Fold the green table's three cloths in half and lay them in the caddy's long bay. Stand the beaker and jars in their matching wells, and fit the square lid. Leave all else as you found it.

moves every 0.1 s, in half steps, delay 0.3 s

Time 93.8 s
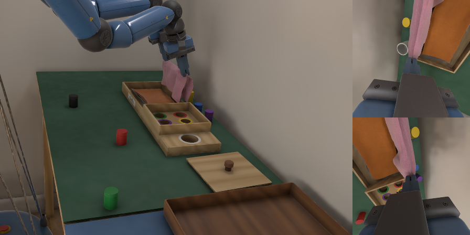C523 R519606593532594512588466533003e449563526 L502606640532594511412534467003e411556600

hold
hold
hold
R506500505 L506500505
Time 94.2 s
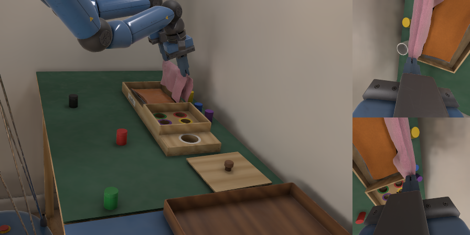C523 R519606593532594512588466533003e449563526 L502606640532594511412534467003e411556600

R513500509 L513498509
R515498508 L516496509
R513498506 L515500508
R507504504 L509504505
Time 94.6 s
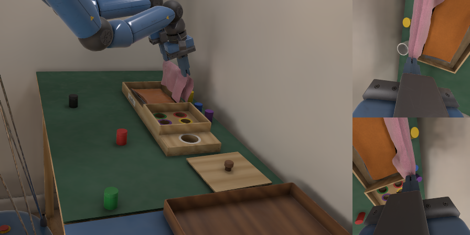C523 R521606594532594512588466533003e450562527 L503606641532594512412534467003e411555600

R500508503 L500508503
R497516500 L499516502
R496520499 L497522500
R496522499 L497522500
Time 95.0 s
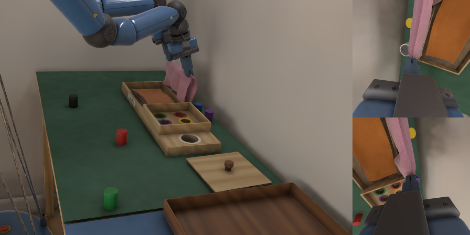C523 R523607595532594512588466533003e452560528 L506607642532594511412534467003e414552601

R496520502 L496520502
R493516499 L494516500
R490512496 L490512499
R486508495 L486508495
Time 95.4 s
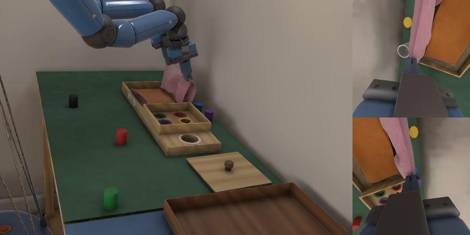C523 R523612595532594512588466533003e451560528 L505612642532594512412534467003e414552601

R481506494 L483506495
R478508494 L480508496
R478510494 L480510496
R478512494 L481510494
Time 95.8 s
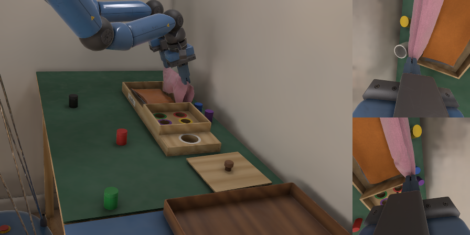C523 R520614594532594512588466533003e449563526 L503614641532594512412534467003e411555600

R481510494 L483510495
R481512494 L480512496
R481514494 L480514496
R480514493 L481514494
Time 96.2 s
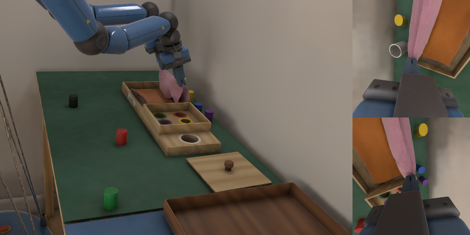C523 R516616592532594512588466533003e446565524 L499616639532594512412534467003e408560598

R477514493 L481514494
R477514493 L478516494
R475518492 L476518495
R475518492 L474516493
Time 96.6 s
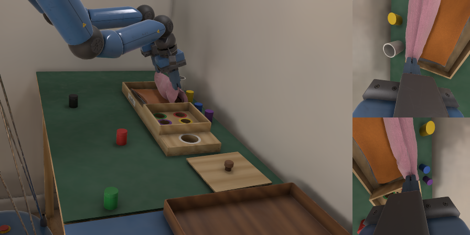C523 R513619591532594512588466533003e444567522 L495619638532594512412534467003e405562597

R475516492 L475516492
R478514492 L480514493
R481512494 L484510497
L490506499
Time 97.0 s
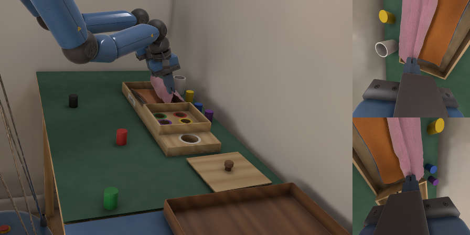C523 R507623589532594512588466533003e439571519 L490623636532594512412534467003e399567595

hold
L499500502
hold
hold
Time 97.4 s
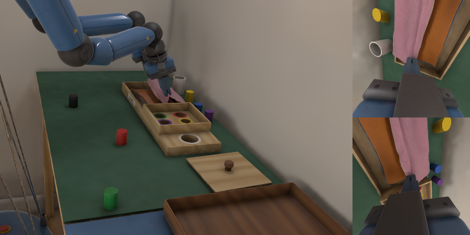C523 R505625588532594512588466533003e438572518 L487624635532594512412534467003e397569594

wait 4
R491504498 L494504500
R486510495 L489510498
R481514494 L483514495
R481516494 L481514494
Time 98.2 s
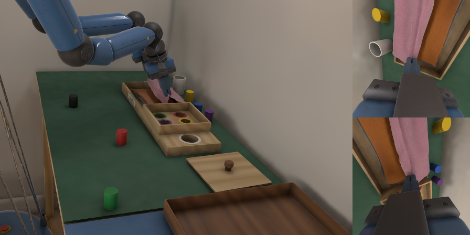C523 R505625588532594512588466533003e438572518 L487625635532594512412534467003e397569594

R480516493 L478516494
R478518494 L478518494
R478518494 L481518494
R480516493 L481516494
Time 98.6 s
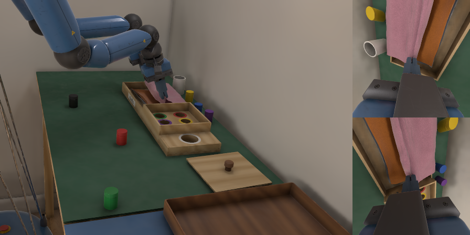C523 R501628587532594512588466533003e435574515 L484628634532594512412534467003e393572592

R480514493 L481514494
R481514494 L483512495
R484514494 L483514495
R484512494 L483512495
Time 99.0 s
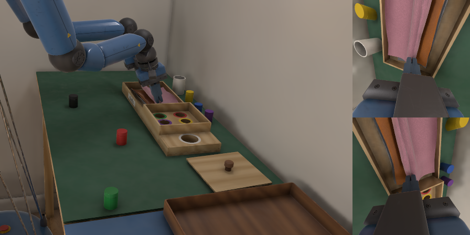C523 R497632585532594512588466533003e432576513 L480632632532594512412534467003e389574590

R484512494 L484512494
R487510494 L486510495
R488508495 L488510495
R491506495 L491506498
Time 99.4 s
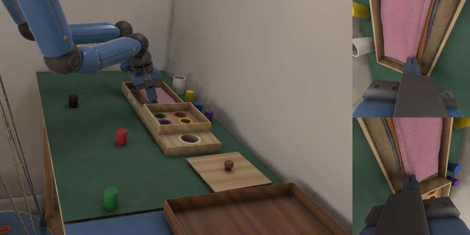C523 R494634584532594512588466533003e430577511 L476634631532594512412534467003e386575589

R495504496 L496502499
hold
hold
hold
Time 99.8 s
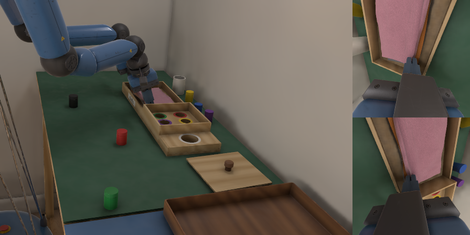C523 R491637583532594512588466533003e429578509 L474636630532594512412534467003e383577588

R500500500500500500506 L500500500501500498507
hold
L499500502500500500500
hold
hold
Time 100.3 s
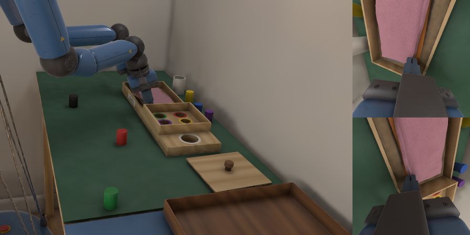C523 R491637583532594512588466533003e429578509 L474637630533594512412535467003e383577588

L501500498500500500497
hold
hold
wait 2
L500498500500500500506
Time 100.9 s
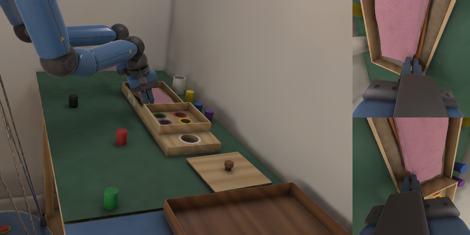C523 R491637583532594512588466533008e429578509 L474637630532594512412534467009e383577588

hold
hold
hold
R498498499500500500507 L498500499500500500506
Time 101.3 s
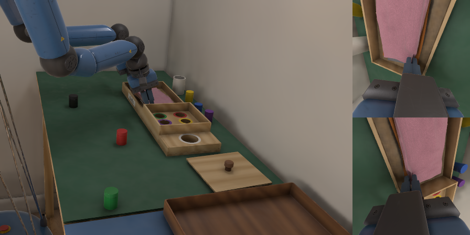C523 R491637583532594512588466533008e429578509 L474637630532594512412534467003e383577588

hold
R500500500
hold
hold
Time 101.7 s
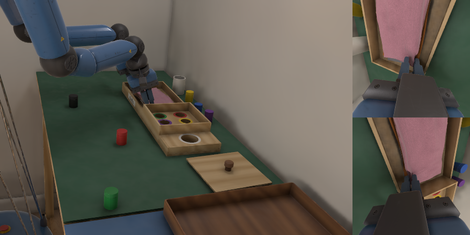C523 R491637583532594512588466533013e429578509 L474637630532594512412534467015e383577588

R500498500 L500498500
L502498501
R500496500 L502496501
R500494500 L500492500
R498484499 L497484500
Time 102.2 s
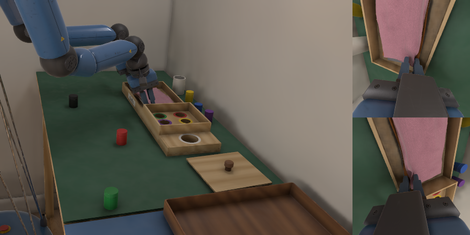C523 R491636583532594512588466533015e429578509 L474636630532594512412534467015e383577588

R494474498 L494476498
R490462496499500502500 L490462496500500503500
R487450494 L487450494499500504500
R486444495499500502500 L484444494
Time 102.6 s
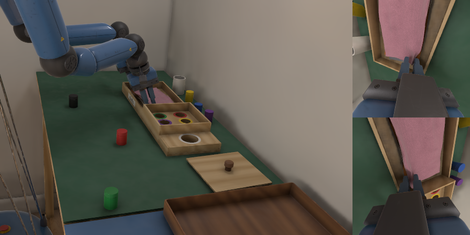C523 R491633583532594512588466533015e428578509 L473633630532594512412534467015e383577587

R486446495499500504500 L484446494497500503500
R488454495 L488456495
R490466496499500502500 L491466498
R494484498 L496482499
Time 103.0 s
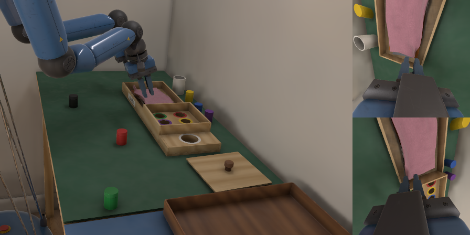C523 R488623582530595511589468533015e428578509 L470623629530595511411532467015e382577587

R500494500 L498494499
hold
R500500500
B500500499
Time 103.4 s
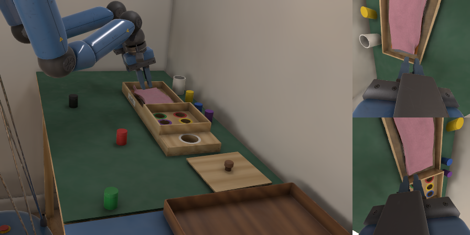C523 R486617582529595511589469533015e428578509 L469617628530595511411531466015e381578587

B500500489
B500500473
L501500498502500501500 B500500456
B500500446
L501498498 B500500443
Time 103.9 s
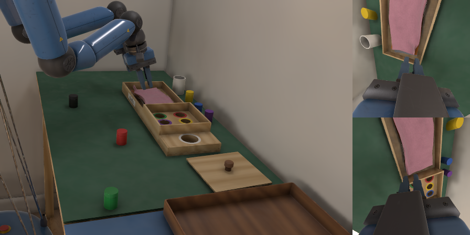C523 R488617579530595510590469531015e427578507 L471617626530595510410531469015e384578586

B500500447
B500500459
B500500476
hold
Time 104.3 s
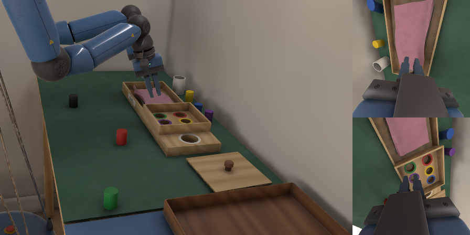C523 R496617560530595506593469518015e426578499 L486617610530595506407531482015e393577583

hold
hold
hold
hold
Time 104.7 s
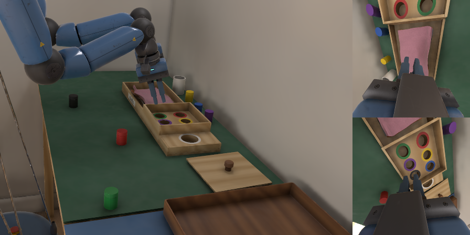C523 R499617549531595503595469510015e424578494 L494617599531595504405531490015e399577581

R502494487503504499500 L502498505498494499503
R503490477504510500503 L505498512496486498505
R504488471506512501500 L507500517495482497500
R505486469507514499505 L506500519493480496508
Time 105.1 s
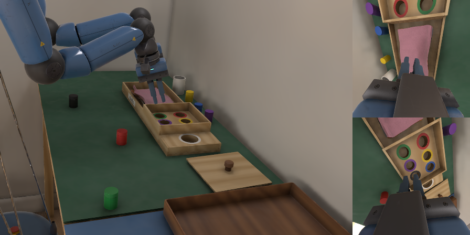C523 R499617549531595503594469510015e424578493 L493617600531595504406531489015e399577581

R506486465509516500500 L508498520493478496500
R507486461509516500500 L510498521492476498503
R506484458509518500500 L509498522492474498500
R507482456509520500504 L510498525493472496504
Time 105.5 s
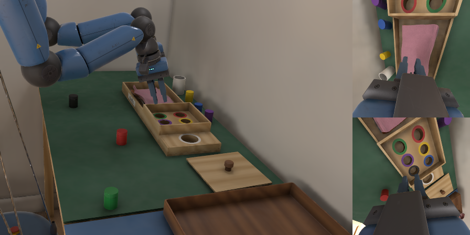C523 R500614543532595505595468499020e422580489 L495617603533594504409532474023e400577582

R508480453510520498500 L509500527491472495500
R508478453512520499500 L511498528491470495504
R507480450512522499500 L511498528491468495500
R508480448512522499504 L512498529491468495504
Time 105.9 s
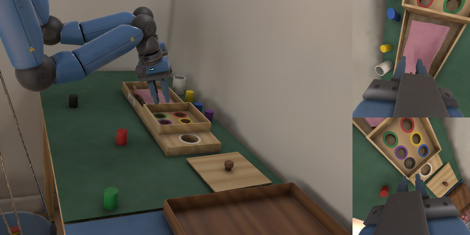C523 R501610533532594508594469483024e420581485 L497617609534594505417532454030e402576584

R507478447511522501500 L511498530489468495500
R509478446511524501500 L511498530488468496504
R509478446512524499500 L511498530488466496500
R508478444512524499505 L511498530489466495504
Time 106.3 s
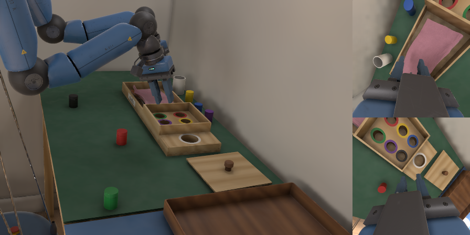C523 R503606522534593511589471465028e418582480 L500616615536593506432530433038e404574587

R508478444513524500500 L511500530491466495500
R510476445513524500500 L513498531491466495504
R510476445512524499500 L511498530489466495500
R509478446512524499504 L511498530489468495504
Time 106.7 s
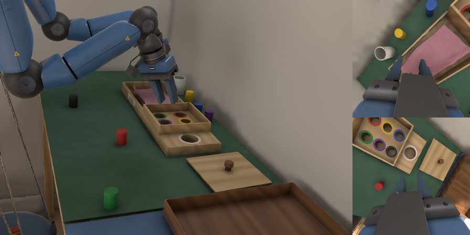C523 R505601510537592513581475446033e416582477 L502616622537593507453526416046e407572590

R509478446512522499500 L511498530491468495500
R508478448512522499500 L510498530490468497504
R508478448512522499500 L511498528490468497500
R507480450511522501505 L512498529491470495504
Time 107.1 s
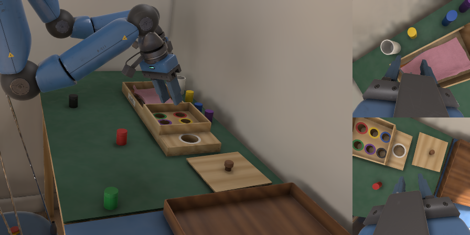C523 R507596497540591515569482430037e416583474 L505616629538592510477520405054e410570592

R508480453509520500500 L509500527491472495500
R507482454509520500500 L509498527491472495500
R507482456509520500500 L508498524493474496500
R507482459509518500503 L507498522493476496505
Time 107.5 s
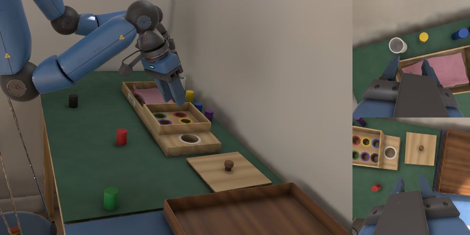C523 R509592487542589517558488420042e417582473 L507616634538592512498513401062e412568595

R507484463509516500500 L508500520493476496500
R506486467507514499500 L508500520493478496500
R505488469505512498500 L506498519495482497500
R505488473507512499500 L503498515495484497503
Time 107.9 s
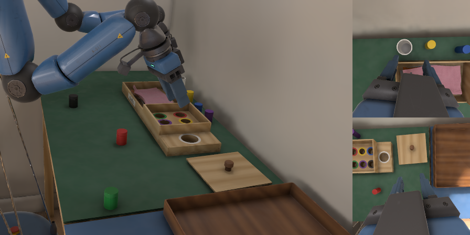C523 R511587477545588517544495411045e420582470 L509616641538591514521506402067e415565598

R503490477504510500500 L504498511496486498500
R503492481503508499500 L504498509496490498500
L503498504498494499500
L499500502
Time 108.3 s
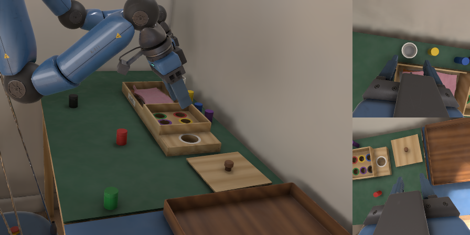C523 R512585471547587517537499407045e421582469 L511616644538591515533502406070e417564599

R498500499
hold
hold
hold
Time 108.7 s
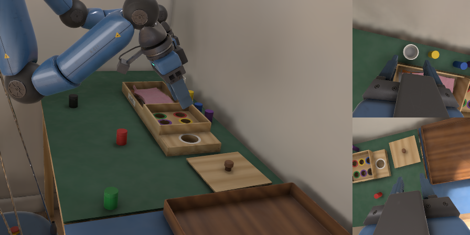C523 R512584468548586517533500406045e422582468 L511616645538591516538500408070e418563600

R500500500 L500498500
R500504500
R500510500e503510499 Le502510501
R500516500e504518500 L500498500e502518501
R500520500e504522500 Le502522501
R500522500e503524499 Le504522502
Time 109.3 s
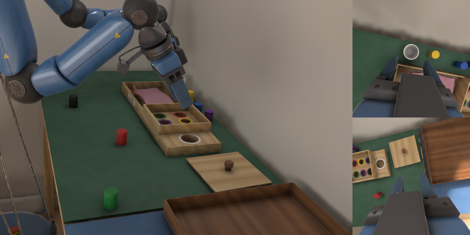C523 R512585468548586517533500406045e421582468 L511616645538591516538500408070e418564600

R500528500e503528499 Le504526502
R500532500e503532499 Le504530502
R498534499e503536499 Le505532503
R498536499e503538499 Le505534503
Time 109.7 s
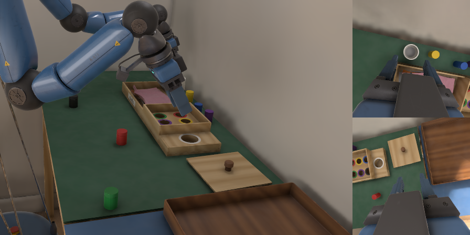C523 R512590468547586517533500406045e422588468 L511616645538591516538500408070e418569600

R500540500e503540499 Le507534504
R500542500e502540501 Le507534504
R500542500e500540500 Le509532505
R500540500e500540500 Le509530505
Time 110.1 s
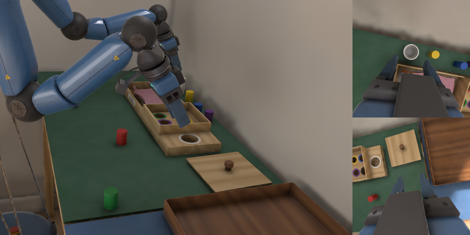C523 R512597468547586517533500406045e422594468 L511616645538591516538500408070e419575600

R498540499e500540500 Le509530505
R497540501e500540500 Le509530505
R499538502e503540499 Le511530505
R500534500e505540498 Le511530505
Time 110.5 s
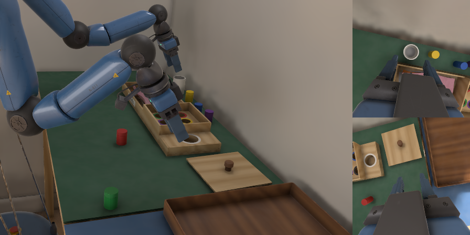C523 R512608468548586517533500406045e421606468 L511616645538591516538500408070e420584601

R500532500e505536498 Le511526505
R500528500e503530499 Le509520505
R500524500e503522499 L500500500e507516504
R500520500e500518500 Le505512503
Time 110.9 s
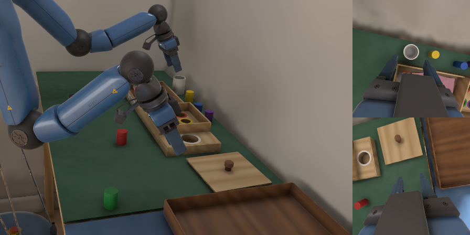C523 R512616468547586517533500406045e422615468 L511616645538591516538500408070e422591602

R498514499e500514500
R498510499e501510498
hold
hold
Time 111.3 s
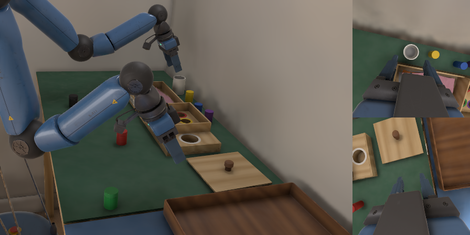C523 R512621468547586517533500406045e422619468 L511616645538591516538500408070e424594603

hold
hold
L504512502
L509524505
L512532506
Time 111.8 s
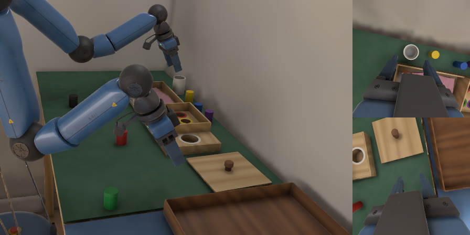C523 R512622468547586517533500406045e422620468 L511616645538591516538500408070e424595603

L514536507
L514538507
L514536507500502500500
L512532506
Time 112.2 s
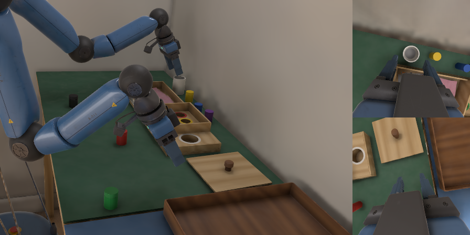C523 R512622468548586517533500406045e422620468 L513621646538591516538500408070e424594603

L511526505500500500500
L507518504
L505512503
L504510502
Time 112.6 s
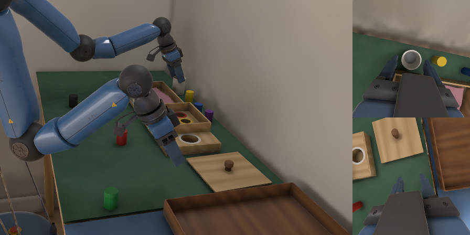C523 R512622468548586517533500406045e422620468 L516628648537591515538500407070e425593604

L504510500
L503508499
L502506501
hold
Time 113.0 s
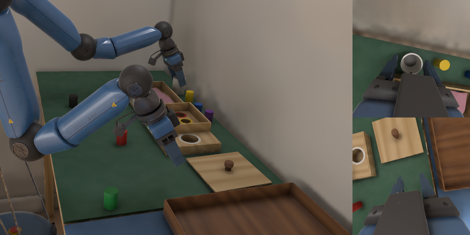C523 R512622468548586517533500406045e422620468 L518632649537591515538500407070e425593604

hold
hold
hold
hold
